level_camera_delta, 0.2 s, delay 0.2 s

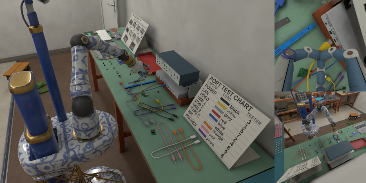R 43 810 1369, 62 74 26, 66 -31 -68, 0, tips 0 -8 133, 5 4 131, -7 6 133. Base. Camera 1722, -2 57 82, 100 3 0

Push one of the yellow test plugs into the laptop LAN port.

R505507501501502499506t500515488i484490485m518487482 B500500500
